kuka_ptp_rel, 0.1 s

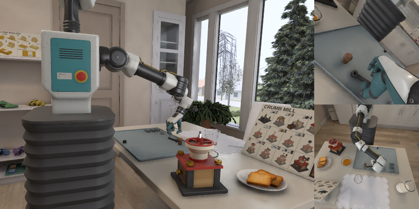R joints -6 71 69 104 -99 -129, 229 -579 793, 0 0 -100, -29 96 0, 24, tips 16 20 107, 17 73 108, 6 44 74, -10 40 66, -21 39 59. Torso joints 327. Base. Camera -980 -33 1143, 94 -33 -12, -33 -94 3

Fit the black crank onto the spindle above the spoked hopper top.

PTP_REL {A1 1.24, A2 -1.58, A3 -1.03, A4 -1.97, A5 -0.63, A6 -0.48}
GRIP(19.9)
SET_thumb({thumb_x 0.0, thumb_y 5.2, thumb_z -0.1})
SET_index({index_x 0.0, index_y -5.2, index_z -0.1})
